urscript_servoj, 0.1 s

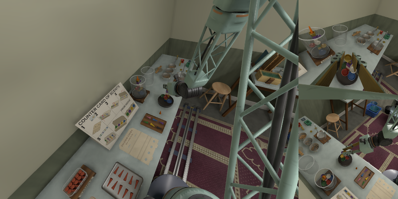R joints -26 35 140 -14 -48 2, 692 383 223, 63 50 -60, 62 -79 -1, 32. Torso joints 155. Base. Camera 50 243 781, 59 28 -76, 43 -90 0
servoj([-0.4453, 0.6101, 2.4351, -0.2457, -0.8355, 0.0400])
rq_move(209)
set_torso([0.155])
set_base([0.000, 0.000, 0.0000])

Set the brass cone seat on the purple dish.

servoj([-0.4243, 0.6282, 2.4372, -0.2549, -0.8645, 0.0282])
rq_move(223)
